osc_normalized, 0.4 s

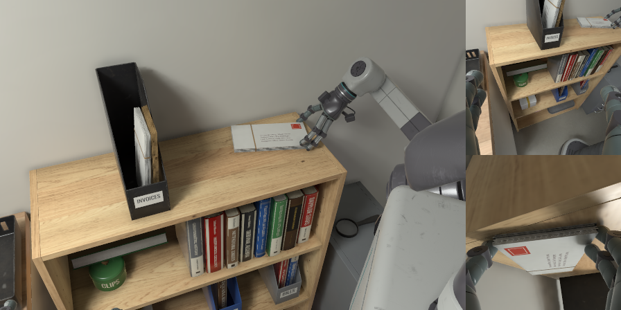R 308 -747 1069, 54 30 -79, -43 90 5, 103, tips 0 -61 147, 12 63 147, -12 56 149. L 447 62 1262, 32 -82 -47, -92 -38 3, 126, tips 0 75 145, 12 -74 147, -12 -74 147. Camera 113 239 1822, 30 -70 -65, -91 -40 1

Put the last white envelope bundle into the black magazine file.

[0.020, 0.007, 0.198, -0.056, 0.091, 0.001, -0.40, 0.000, -0.030, 0.002, 0.000, 0.030, -0.001, 0.000, 0.019, -0.002, 0.002, -0.003, -0.001, 0.000, 0.000, 0.000, -1.00, 0.000, 0.000, 0.000, 0.000, 0.000, 0.000, 0.000, 0.000, 0.000]
